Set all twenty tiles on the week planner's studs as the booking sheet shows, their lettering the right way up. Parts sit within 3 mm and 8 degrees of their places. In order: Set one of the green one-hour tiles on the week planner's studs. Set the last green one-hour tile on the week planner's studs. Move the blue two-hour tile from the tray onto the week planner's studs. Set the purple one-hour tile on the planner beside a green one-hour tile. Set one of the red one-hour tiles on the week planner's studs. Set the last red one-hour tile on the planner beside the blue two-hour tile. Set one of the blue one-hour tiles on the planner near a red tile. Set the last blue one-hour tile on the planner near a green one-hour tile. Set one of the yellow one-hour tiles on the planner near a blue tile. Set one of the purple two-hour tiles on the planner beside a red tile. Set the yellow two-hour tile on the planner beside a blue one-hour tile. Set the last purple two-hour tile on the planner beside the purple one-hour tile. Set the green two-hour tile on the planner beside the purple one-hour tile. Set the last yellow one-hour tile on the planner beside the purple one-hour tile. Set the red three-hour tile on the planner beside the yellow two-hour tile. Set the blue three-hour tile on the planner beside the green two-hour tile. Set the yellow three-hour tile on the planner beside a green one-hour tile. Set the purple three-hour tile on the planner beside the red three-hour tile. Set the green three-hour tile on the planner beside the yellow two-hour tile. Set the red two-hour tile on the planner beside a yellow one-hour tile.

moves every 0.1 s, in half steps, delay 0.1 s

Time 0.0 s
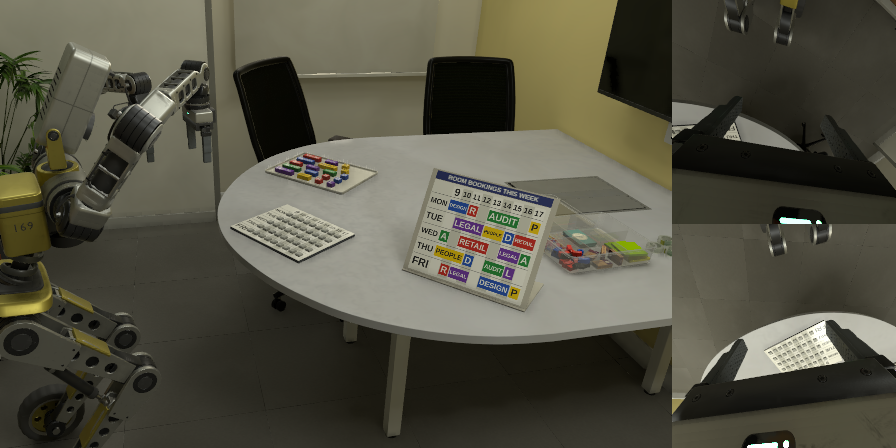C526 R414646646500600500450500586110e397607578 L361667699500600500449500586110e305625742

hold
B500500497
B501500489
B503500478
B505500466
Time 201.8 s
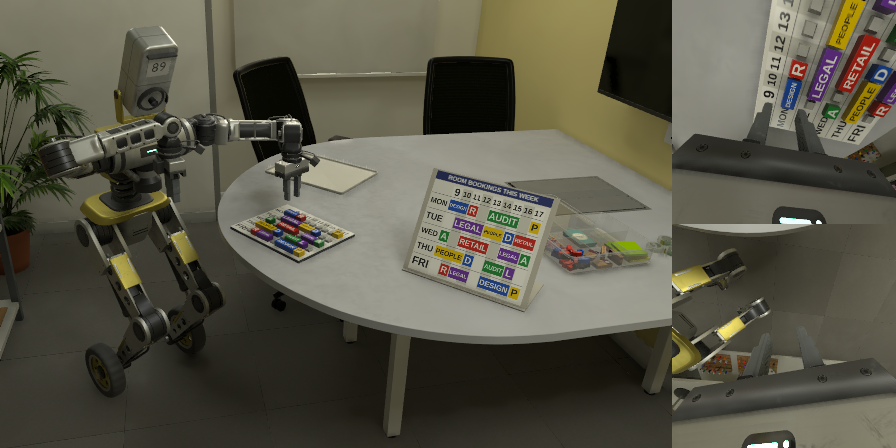C526 R391684658500600500556500417035e335640614 L472707725501600499435500424033e459670798

L491500626502496502500
L491500624500496502500e416478606
L491500624500496500500e408478598
L493500624502494500500
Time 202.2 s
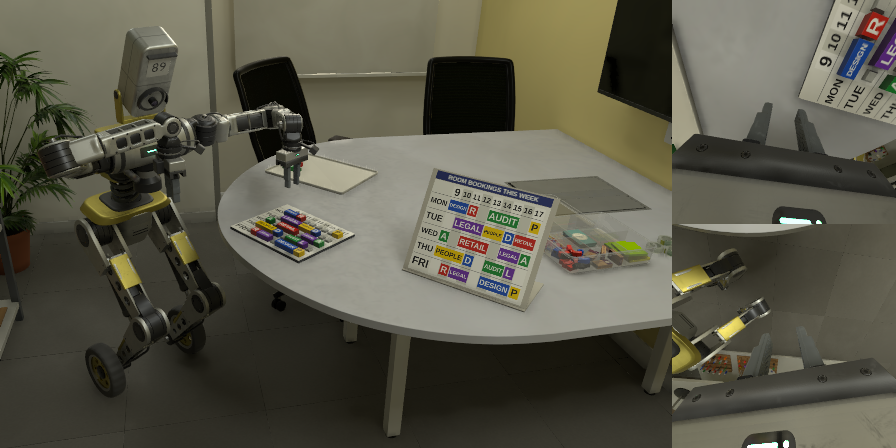C526 R391685658500600500556500417035e335640614 L470707752500600499438500422033e441665821

L493500624500494500500
L491502624
L491500624500496500500
L493500624502494500500e404490534
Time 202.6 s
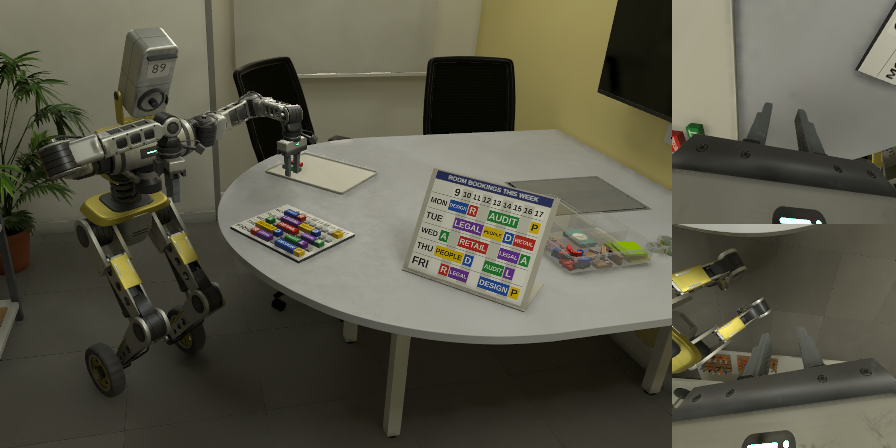C526 R391684658500600500556500417035e335640614 L468707775501600499440500420033e423661832

L493500626502494500500e412494524
L491500624e422498516
L491502622500496500500e434502510
L494512616500496500500
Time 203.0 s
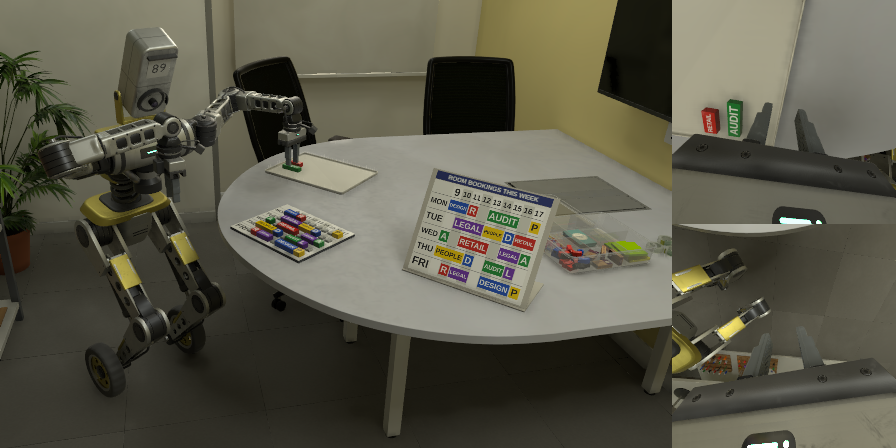C526 R391684658500600500556500417035e335640614 L466707802500600499443500418033e403659838

L494524604502496500500
L496534572
L498536538
L500528516
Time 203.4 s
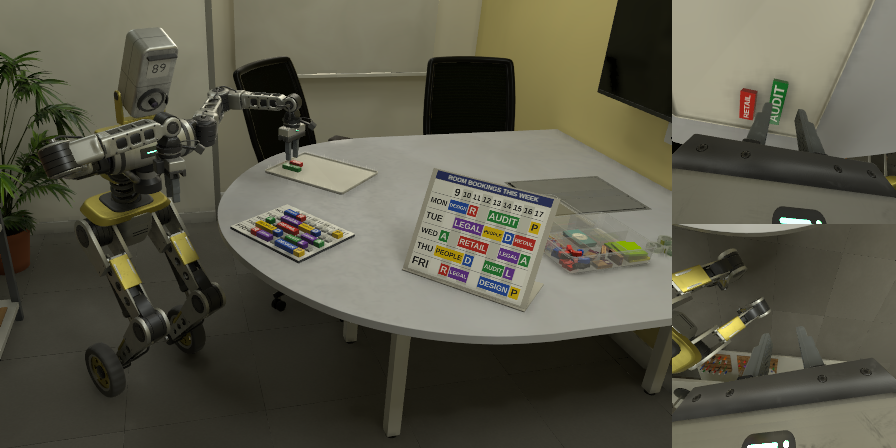C526 R391684658500600500556500417035e335640614 L465713825500600499445500416033e394660839

L500516504
hold
hold
hold
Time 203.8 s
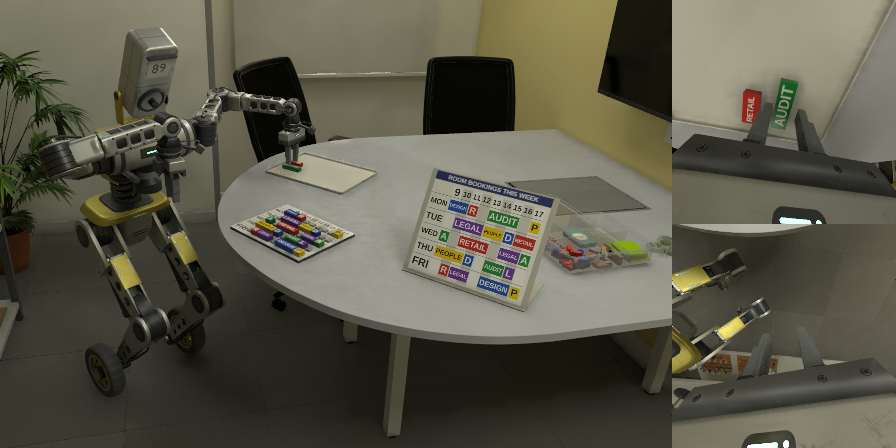C526 R391684658500600500556500417035e335640614 L465716826500600500445500416033e394661839

L500512500
L500526502500498500500e504510500
L500532502e504512500
L500528500e504508500
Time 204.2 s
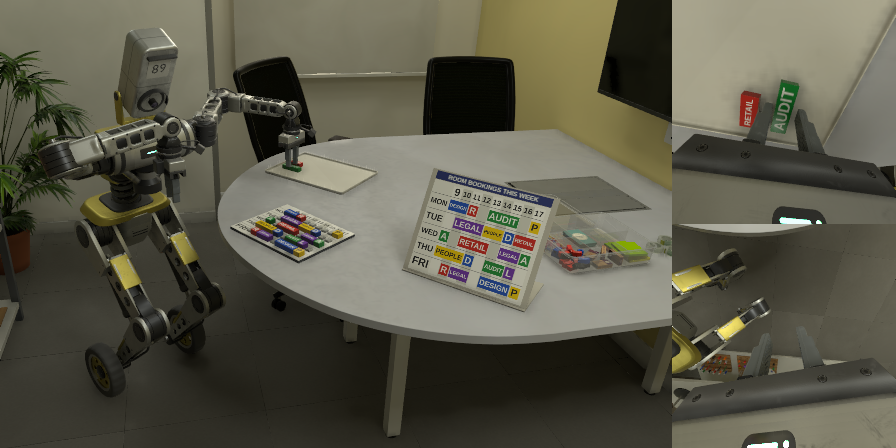C526 R391685658500600500556500417035e335640614 L465720826500600500446500416033e394661839

L500516500e504502500
L500506500e502500500
Le500502500
hold
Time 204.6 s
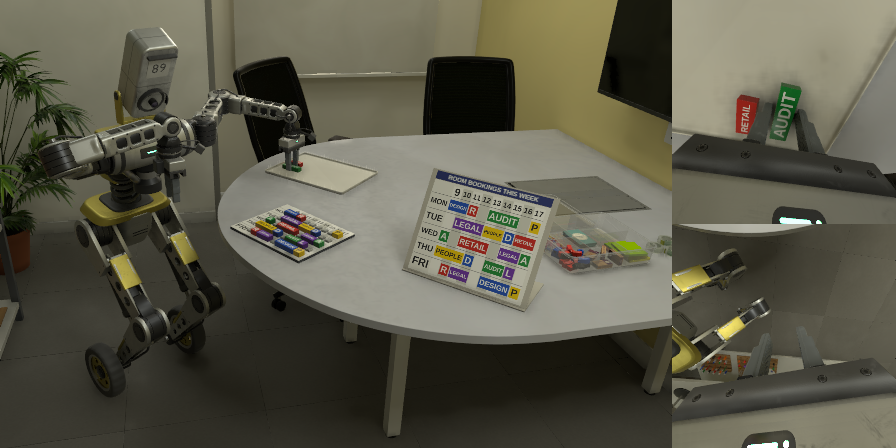C526 R391684658500600500556500417035e335640614 L465723826500600500446500416033e394662839

L500498500500500500467
hold
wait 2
L500498500
L500486500
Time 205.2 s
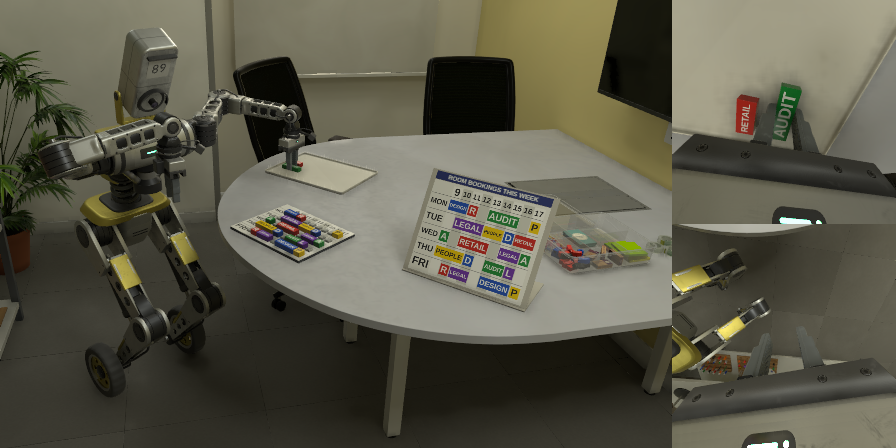C526 R391684658500600500556500417035e335640614 L465722826500600500446500416023e394663839

L500468496
L502440484
L508420464500502500500e518486498
L516434430500504502500e542490496
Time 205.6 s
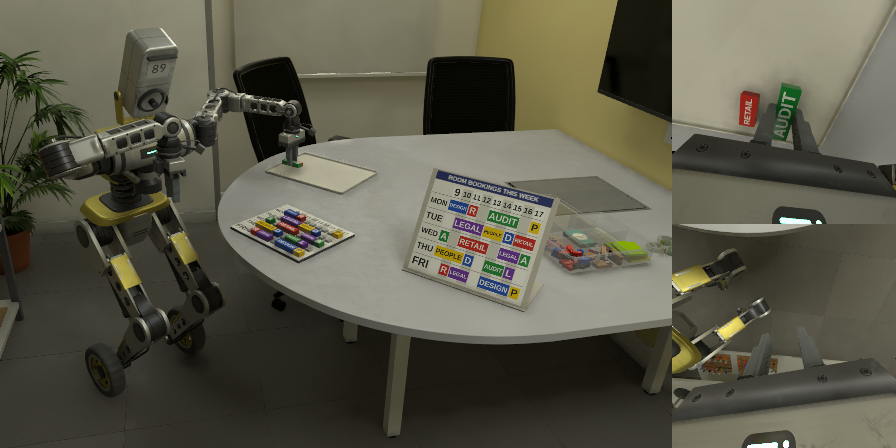C526 R391684658500600500556500417035e335640614 L465713824501600500446500416023e395660838

L524464400500504502500e560494494
L529486382500504500500e572498490
L529496376498504500500e582504484
L529500376498504500500e592510476
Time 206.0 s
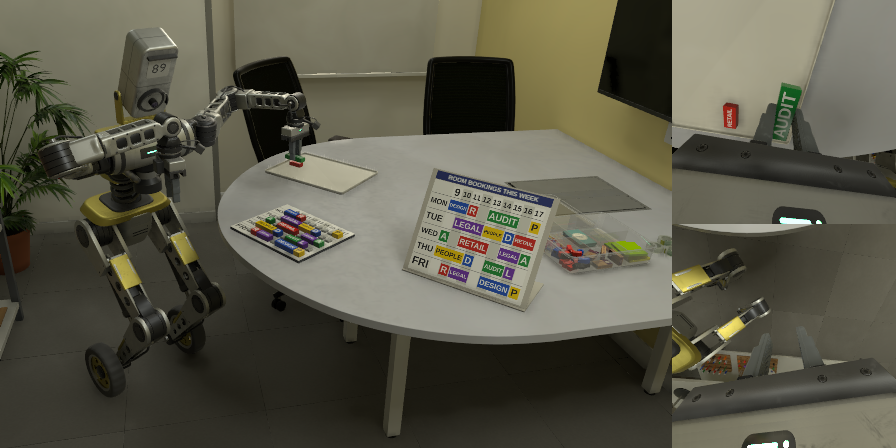C526 R391684658500600500556500417035e335640614 L470706805500600500444500417023e406659837

L529502376500504500500e600514466
L529500376500504500500
L529500374500504500500
L529500376498504500500
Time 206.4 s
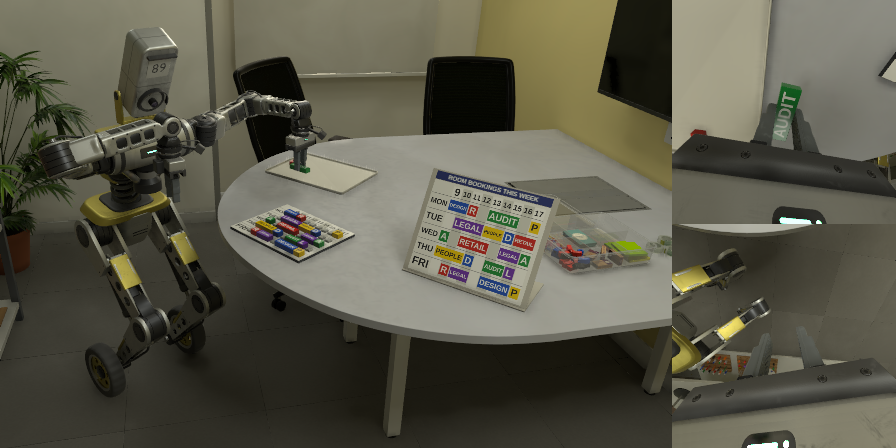C526 R391684658500600500556500417035e335640614 L476706778500600500441500419023e427662830

L529500376498504500500
L529500376500504498500
L529500376500506498500
L529500376
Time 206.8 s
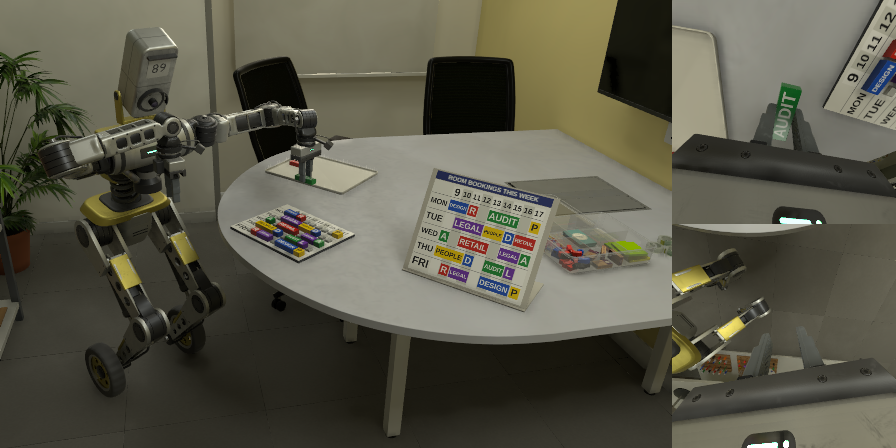C526 R391684658500600500556500417035e335640614 L482706752500600500439500421023e449667813

L529500376498504500500e562512388
L529500374498506500500
L529498376500506498500
L529502376500504498500
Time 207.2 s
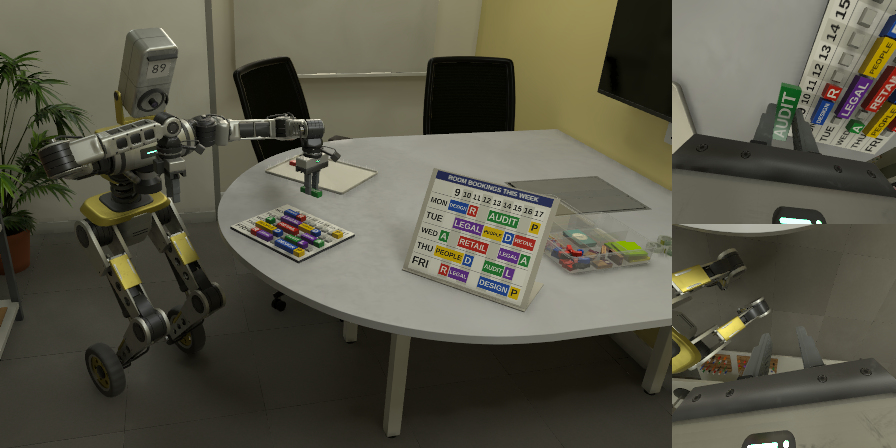C526 R391684658500600500556500417035e335640614 L489705721499600500435499424023e465671782

L529504380498504498500e518484384
L522512402e508482406
L518520428498504498500
L512534460
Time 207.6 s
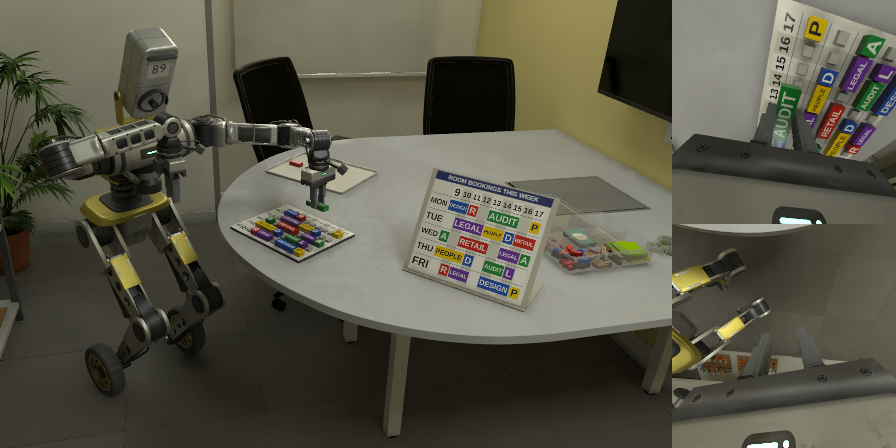C526 R391684658500600500556500417035e335640614 L494706700500600500434500425023e467669765

L506538484
L500530498500500500500
L500516500
hold
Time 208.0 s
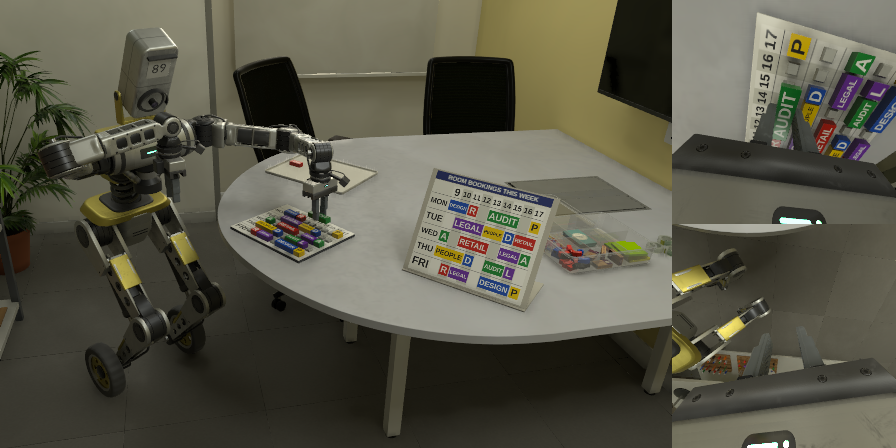C526 R391684658500600500556500417035e335640614 L495714694500600500433500426023e467672760

L500502502
hold
hold
L500510500
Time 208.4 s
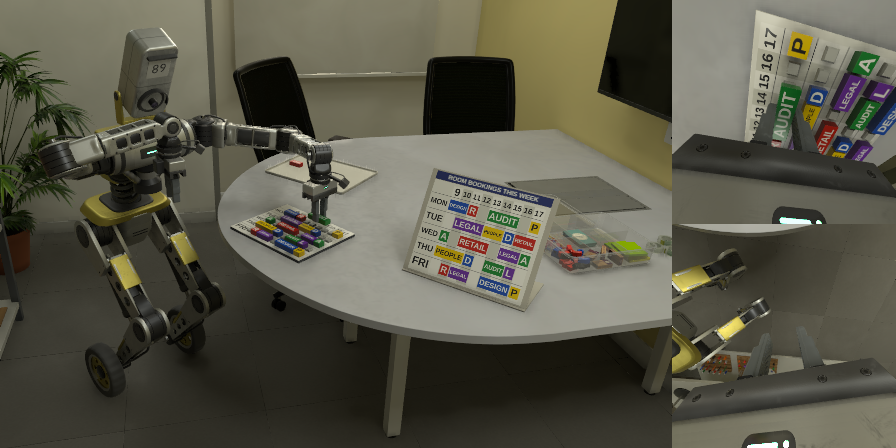C526 R391684658500600500556500417035e335640614 L495714695500600500433500426023e467672760

L500522500
L500528500
L500526500
L498520502
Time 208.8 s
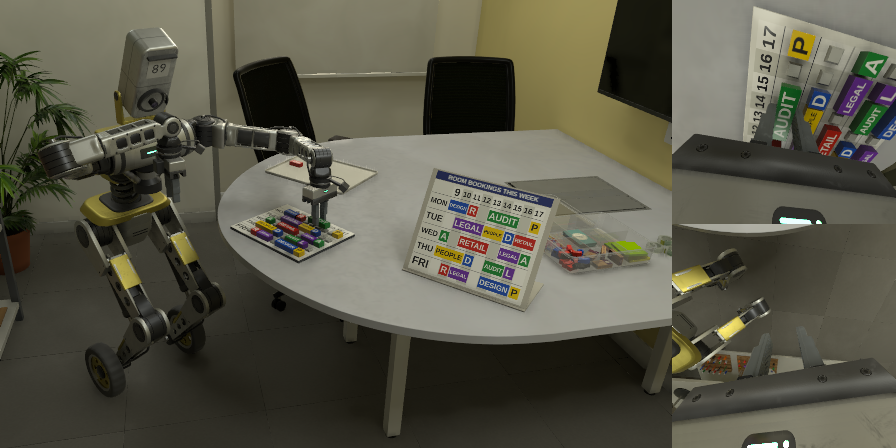C526 R391684658500600500556500417035e335640614 L495718695500600500433500426023e466673760

L500514500
L500508500
hold
hold
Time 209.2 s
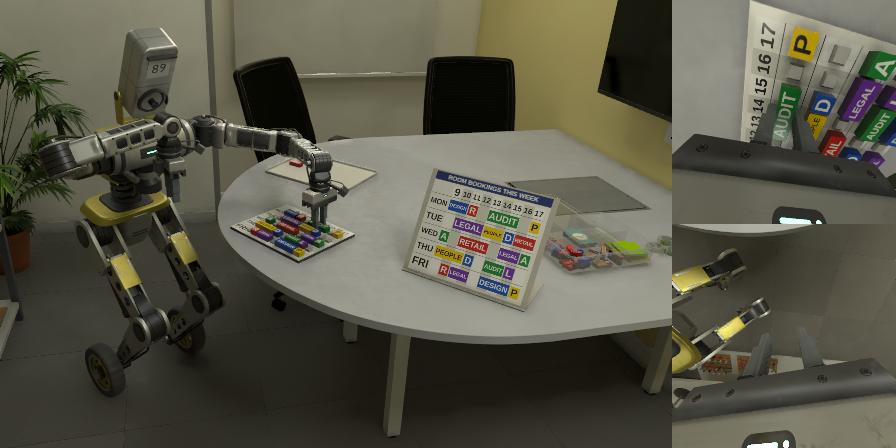C526 R391684658500600500556500417035e335640614 L495721695500600500433500426023e466675761

L500502500500500500510
hold
L500502500
hold
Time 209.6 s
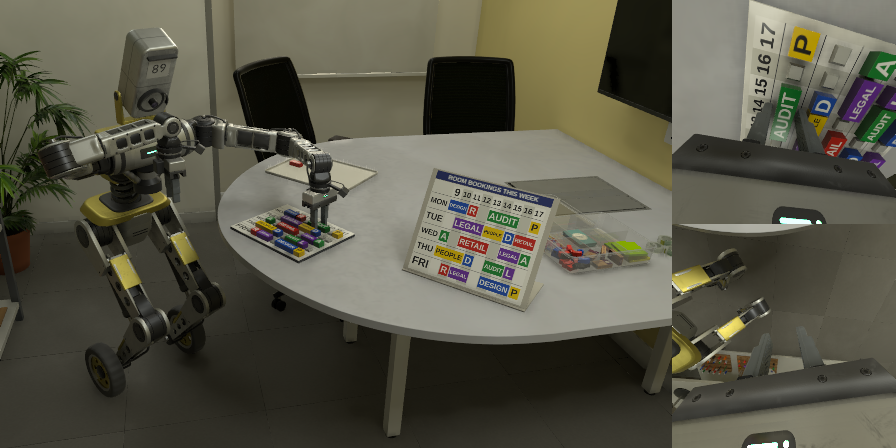C526 R391684658500600500556500417035e335640614 L495721695500600500433500426033e466675761

L500492500
L500478500
L498454510
L494432528
L490434558500498500500
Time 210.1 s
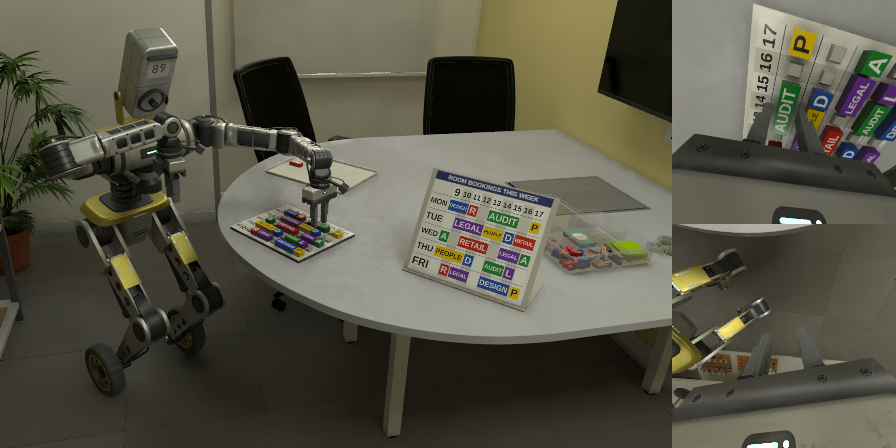C526 R391684658500600500556500417035e335640614 L495715696500600500433500426033e467671763

L484460592500496502500
L480486616500496502500
L475498626500496500500
L475500628502496500500
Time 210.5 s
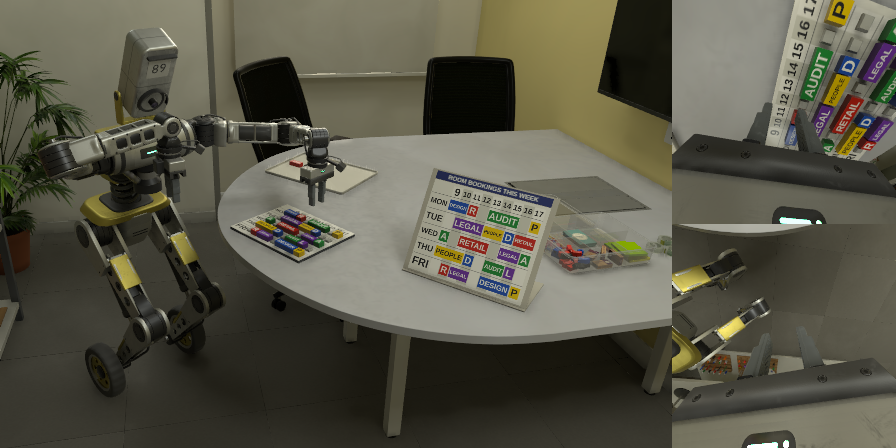C526 R391684658500600500556500417035e335640614 L492707713500600499435499424033e465670779

L475500630502496502500
L475502630500496502500
L475502628500496502500
L475500628502496502500
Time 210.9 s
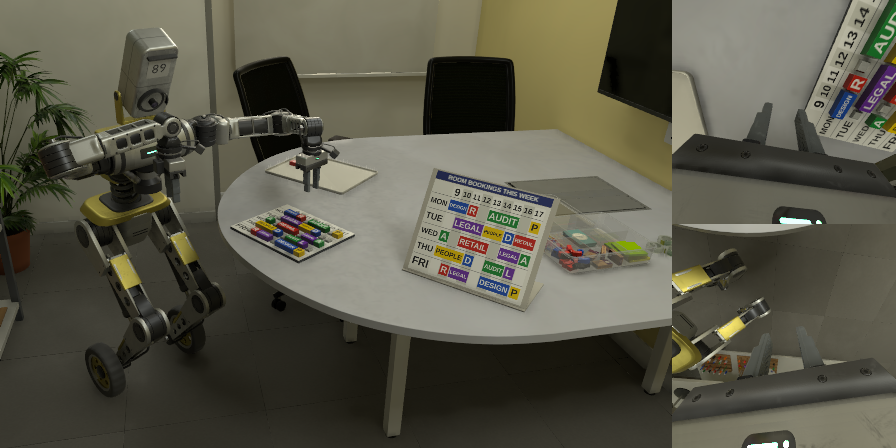C526 R391684658500600500556500417035e335640614 L486707741500600499437500422033e455669804

L475500628502496500500
L475502628500496500500
L475500628500496502500e404482570
L475500628500496502500e402486558
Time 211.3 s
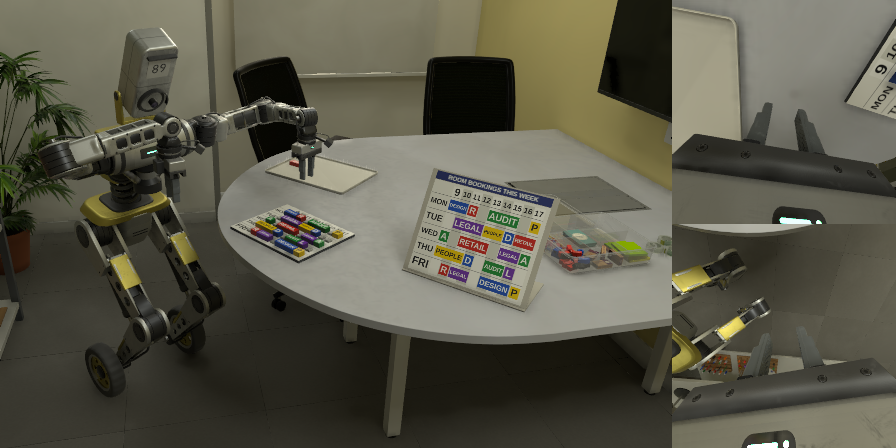C526 R391684658500600500556500417035e335640614 L480707772500600500440500420033e431663828

L477500628500496500500e406490546
L475500628502496500500e410492536
L475500628502496500500e414494528
L475502628502496500500e422496520
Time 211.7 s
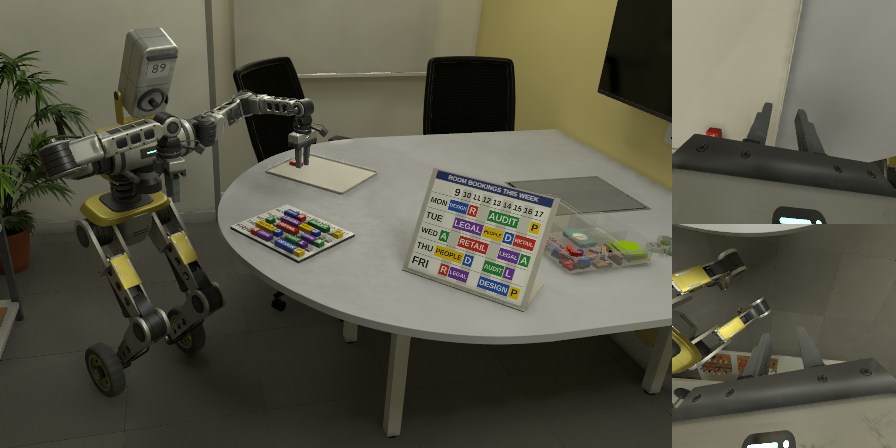C526 R391684658500600500556500417035e335640614 L475707800500600499442500419033e411661836

L477502628500496500500e432500514
L477506624500496500500
L480518616502496500500
L484528590502496500500
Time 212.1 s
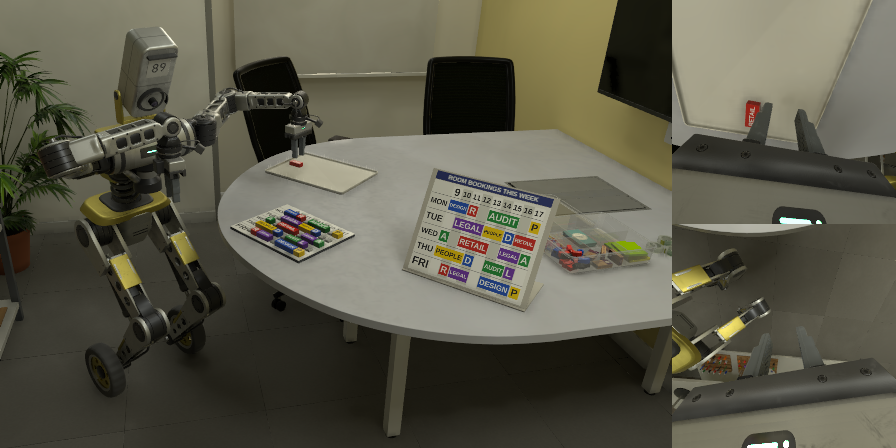C526 R391684658500600500556500417035e335640614 L470708827500600499445499417033e398661838

L490536556
L496532526
L498522508
L500510500
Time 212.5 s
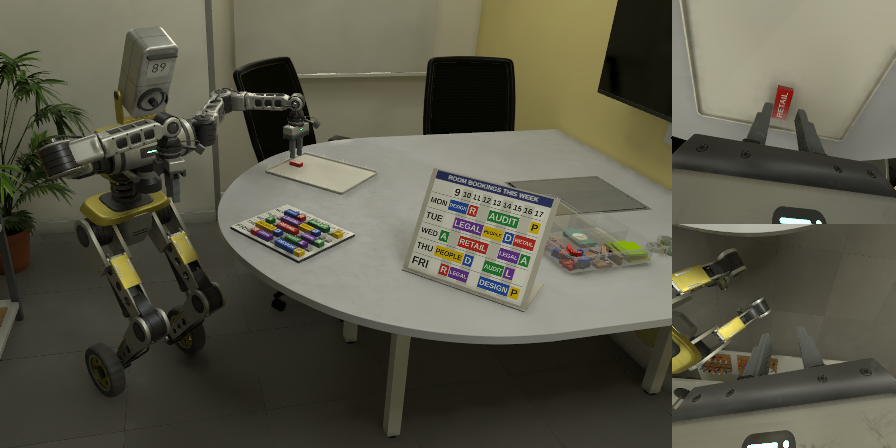C526 R391684658500600500556500417035e335640614 L468715838500600500446500416033e396662839

hold
hold
L500500500
Le500506500
hold
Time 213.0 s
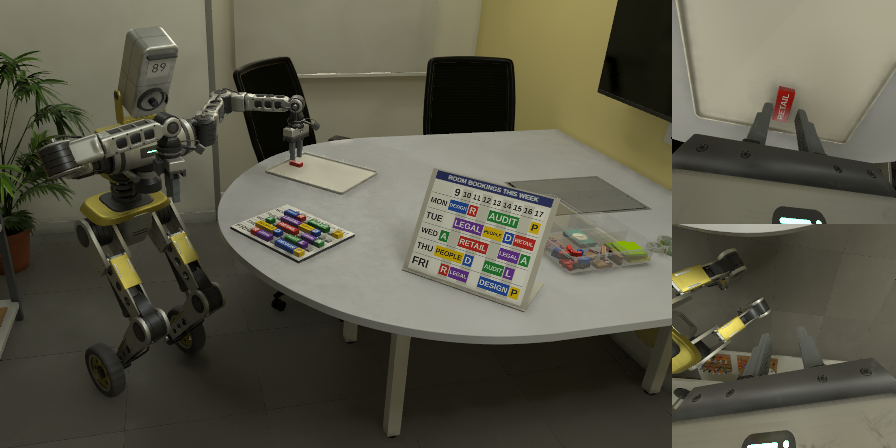C526 R391684658500600500556500417035e335640614 L468716838500600500446500416033e396662839

hold
L500512500
L500526502
L502532502500498500500
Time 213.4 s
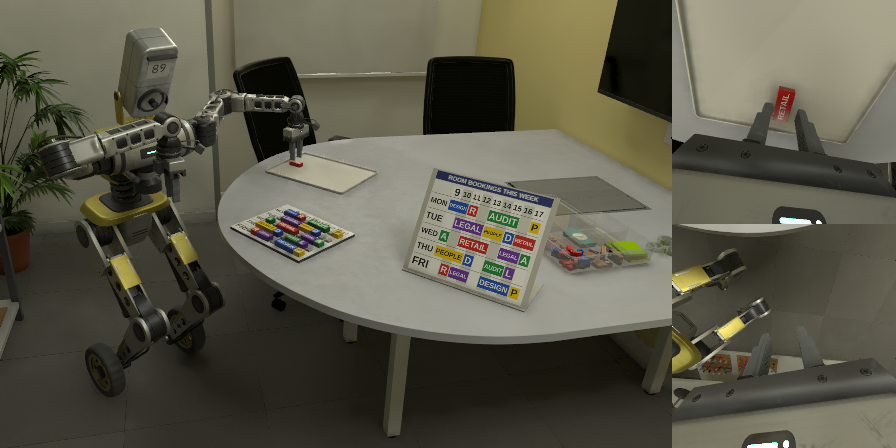C526 R391684658500600500556500417035e335640614 L468717838500600500446500416033e396663839

L500528500
L500516500500500500500
L500506500
hold
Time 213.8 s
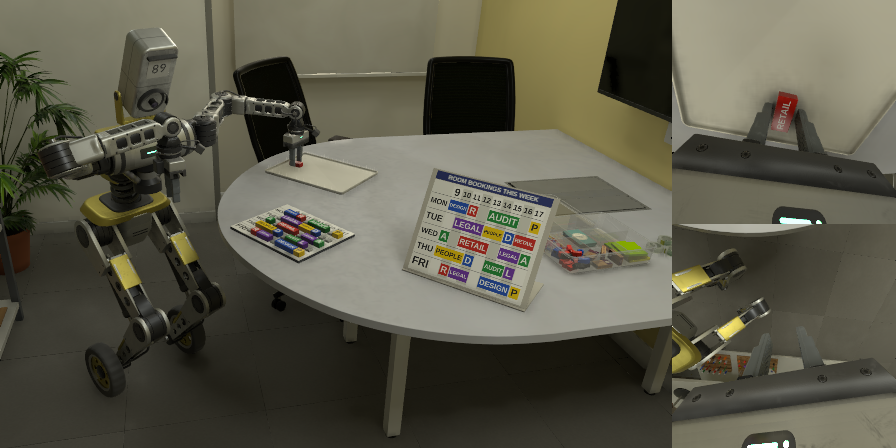C526 R391684658500600500556500417035e335640614 L468722838500600500446500416033e396664839

hold
L500500500500500500467
hold
hold
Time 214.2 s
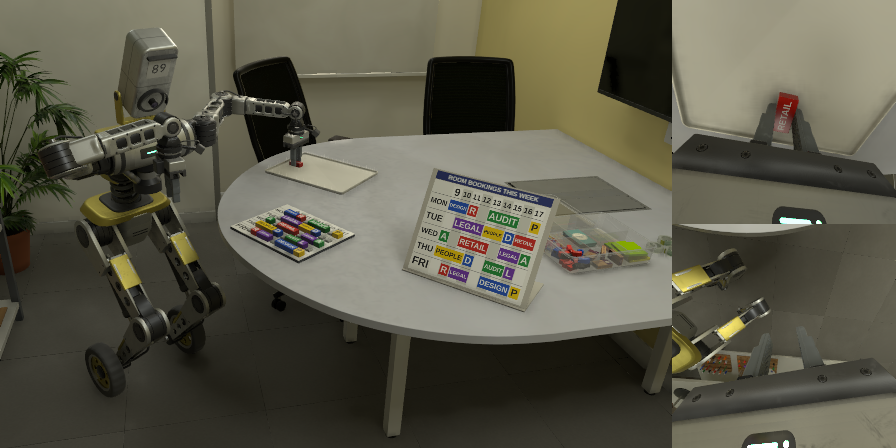C526 R391684658500600500556500417035e335640614 L468723838500600500446500416023e396664839

hold
L500496500
L500484500
L500468498e500498500
L502440484e504494500
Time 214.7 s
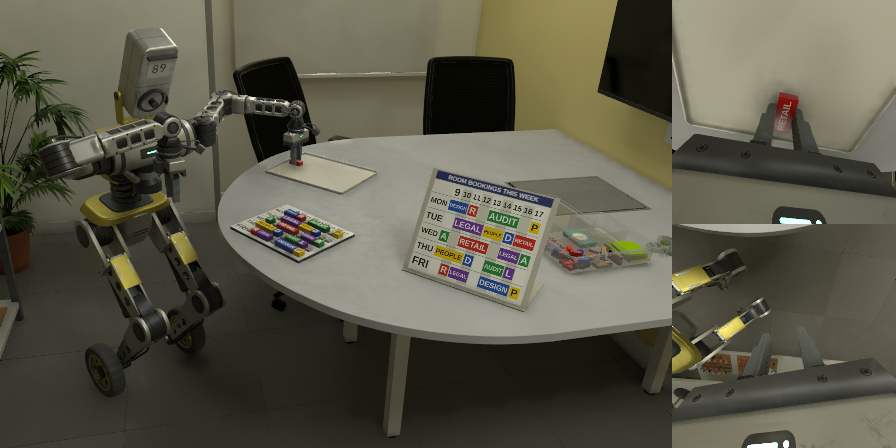C526 R391684658500600500556500417035e335640614 L468720838500600500446500416023e396663839

L508420462
L514436428500502500500
L520464398500504502500
L525486380500504502500e554500492
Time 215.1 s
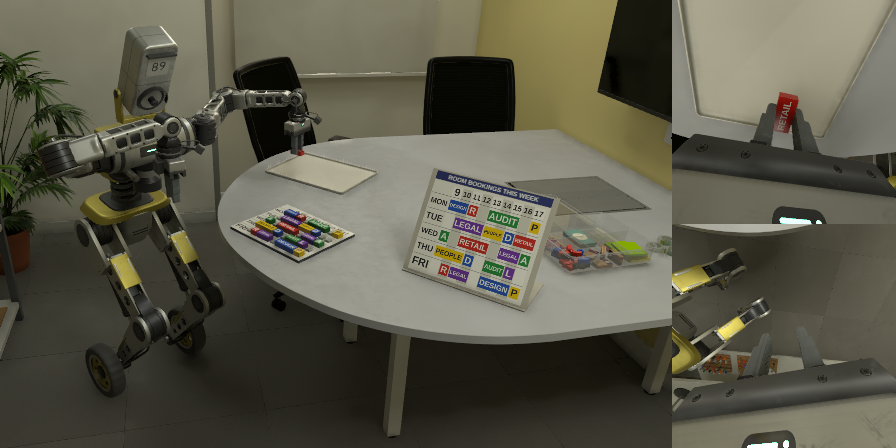C526 R391685658500600500556500417035e335640614 L471706823500600500445500416023e401660838

L525496372500504500500e564506488
L525500372498504500500e570506484
L527500372498504500500e582504476
L527502372498504500500e588506468
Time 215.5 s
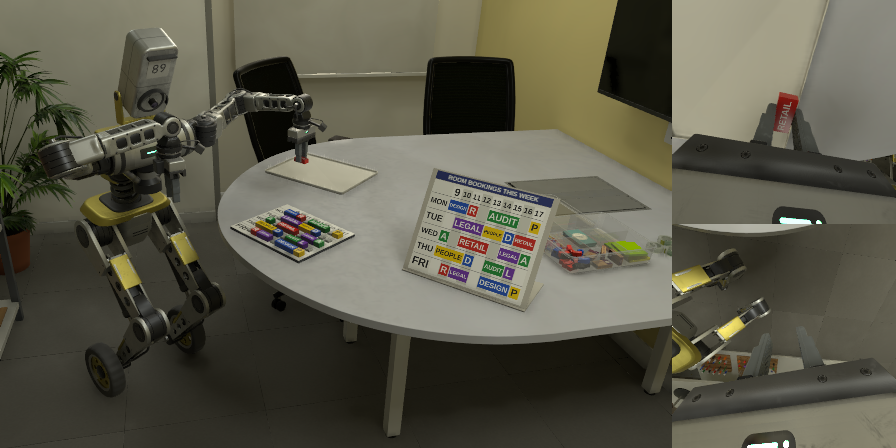C526 R391684658500600500556500417035e335640614 L476705799500600500443500418023e412661836

L525500372500504500500e594510458
L525500374500504500500e596514448
L525500374e596520438
L527500372498504500500
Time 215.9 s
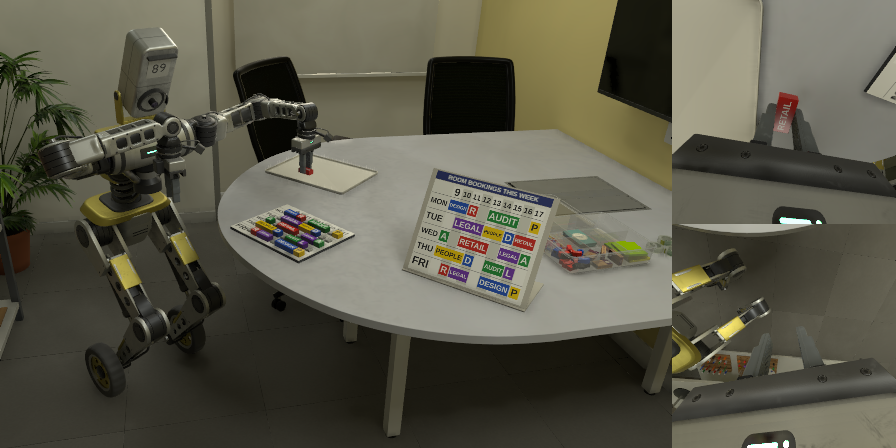C526 R391684658500600500556500417035e335640614 L481706772499600500441500420023e432663827

L527500372
L525500374500504500500
L525500374500504498500
L527500372500504498500e564510390
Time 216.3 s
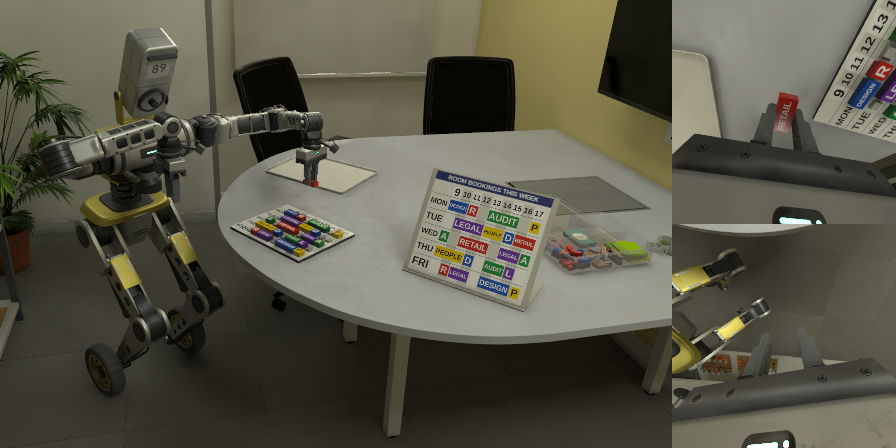C526 R391684658500600500556500417035e335640614 L487706744499600500438500421023e452668809

L527500372498504498500
L525500372498504500500
L525500372500504500500
L525500372500504498500
